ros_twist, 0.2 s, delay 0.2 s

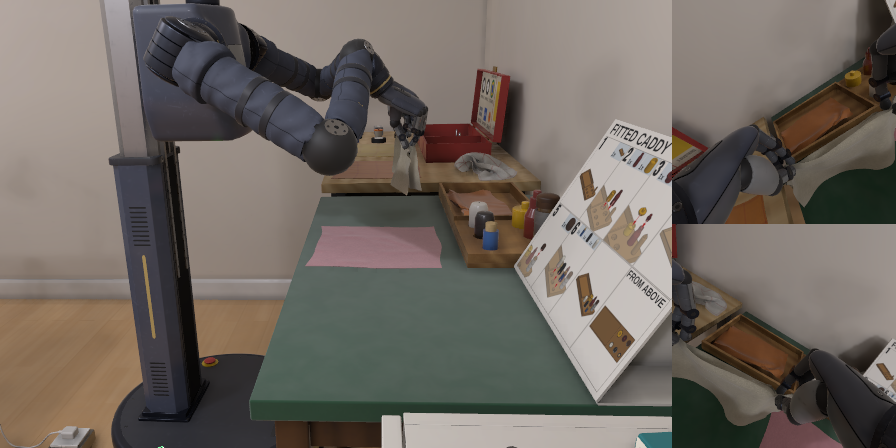R 488 7 931, 3 15 -99, 100 2 3, 0, tips 13 39 123, 17 52 124, 7 45 63, -10 43 56, -22 42 51. L 478 188 931, 3 -12 -99, -100 -2 -3, 0, tips 20 -44 123, 25 -58 127, 6 -48 122, -10 -44 55, -22 -42 50. Base. Camera 453 -1313 1150, -10 95 -29, 100 9 -3

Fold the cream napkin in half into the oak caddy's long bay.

right_twist: {linear: {x: 0.072, y: -0.002, z: -0.001}, angular: {x: -0.02, y: -0.08, z: 0.00}}
right_gripper: {position: 0.000}
right_thumb: {thumb_x: 0.000, thumb_y: 0.000, thumb_z: 0.000}
right_index: {index_x: 0.000, index_y: 0.000, index_z: 0.000}
right_middle: {middle_x: 0.000, middle_y: 0.000, middle_z: 0.000}
right_ring: {ring_x: 0.000, ring_y: 0.000, ring_z: 0.000}
right_little: {little_x: 0.000, little_y: 0.000, little_z: 0.000}
left_twist: {linear: {x: 0.078, y: 0.001, z: 0.003}, angular: {x: -0.01, y: -0.08, z: -0.02}}
left_gripper: {position: 0.000}
left_thumb: {thumb_x: 0.000, thumb_y: 0.000, thumb_z: 0.000}
left_index: {index_x: 0.000, index_y: 0.000, index_z: 0.000}
left_middle: {middle_x: 0.000, middle_y: 0.000, middle_z: 0.000}
left_ring: {ring_x: 0.000, ring_y: 0.000, ring_z: 0.000}
left_little: {little_x: 0.000, little_y: 0.000, little_z: 0.000}
cmd_vel: {linear: {x: 0.000, y: 0.000}, angular: {z: 0.00}}
